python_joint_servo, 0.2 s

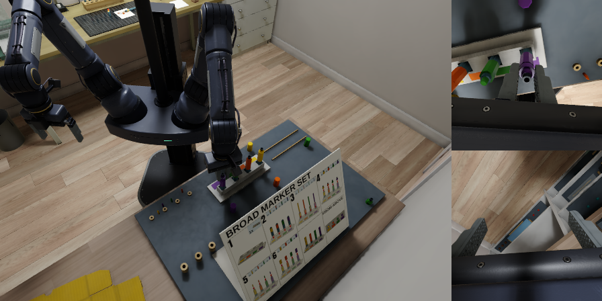R joints -29 8 -16 101 -18 78 18, 390 -200 1077, 0 0 -100, 0 100 0, 110. L joints -21 18 -38 103 -10 57 -165, 418 323 969, 0 -1 -100, 43 -90 1, 19. Torso joints 495. Base. Camera 905 366 1726, -62 -4 -78, -9 100 2
right.servo_j([-0.507, 0.132, -0.271, 1.755, -0.312, 1.355, 0.319])
right.gripper.move(0.110)
left.servo_j([-0.362, 0.313, -0.662, 1.802, -0.168, 1.002, -2.878])
left.gripper.move(0.019)
torso.move(0.495)
base.move(0.000, 0.000, 0.000)

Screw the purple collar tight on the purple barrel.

left.servo_j([-0.364, 0.312, -0.662, 1.803, -0.168, 1.003, -2.877])
left.gripper.move(0.029)
